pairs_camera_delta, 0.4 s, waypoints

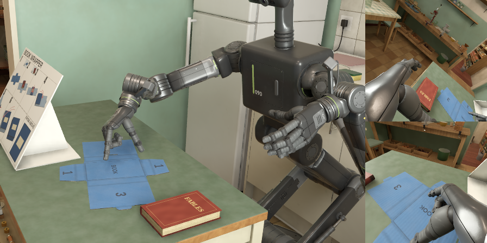R -172 90 1264, 25 97 -7, -80 16 -58, 72, tips 15 -12 123, 15 106 124, 6 43 75, -10 40 66, -21 39 60. L 196 13 1024, -91 21 37, 25 -43 87, 96, tips 15 31 111, 21 -124 112, 4 -125 112, -13 -125 109, -28 -118 91. Base. Camera 589, 5 -93 -35

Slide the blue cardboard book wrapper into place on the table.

R: position x=-5 y=+27 z=+6 rotation rx=+0.7 ry=+0.3 rz=-0.7 grip=-1 thumb thumb_x=+0 thumb_y=+0 thumb_z=+0 index index_x=+0 index_y=+0 index_z=+0 middle middle_x=+0 middle_y=+0 middle_z=+0 ring ring_x=+0 ring_y=+0 ring_z=+0 little little_x=-1 little_y=+0 little_z=+1 | L: position x=-16 y=+6 z=+0 rotation rx=-5.2 ry=+17.7 rz=-1.9 thumb thumb_x=+0 thumb_y=-1 thumb_z=+1 index index_x=+0 index_y=+1 index_z=+1 middle middle_x=+0 middle_y=+1 middle_z=+2 ring ring_x=+0 ring_y=-1 ring_z=-1 little little_x=+0 little_y=-2 little_z=-3 | base forward=+0 left=+0 turn_left=+0.0
